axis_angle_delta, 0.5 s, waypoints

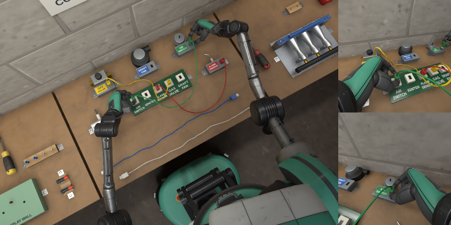R 708 -243 68, 1 60 -80, 100 -2 -1, 6, tips 15 31 125, 16 58 126, 7 45 62, -10 43 56, -22 42 51. L 593 106 68, 0 -60 -80, -100 -1 1, 5, tips 15 -33 124, 16 -60 125, 6 -45 63, -11 -43 56, -22 -42 51. Base. Camera 279 103 1070, 18 -10 -98, -48 -88 0

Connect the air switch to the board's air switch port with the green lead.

right position: 0.1 0.0 -0.9; rotation: -0.69 -0.57 0.45 0.1; gripper: 0.0; thumb: 0.2 1.7 -0.5; index: 0.3 -1.7 -0.7; ring: 0.0 -0.1 0.0; little: 0.1 -0.1 0.1
left position: 0.0 0.0 -0.9; rotation: -0.57 0.04 0.82 0.6; gripper: 0.0; thumb: 0.2 -1.5 -0.5; index: 0.2 1.4 -0.5; middle: 0.0 0.0 0.0; ring: 0.0 0.0 0.0; little: 0.1 0.1 0.1
base: 0.0 -0.1 0.0
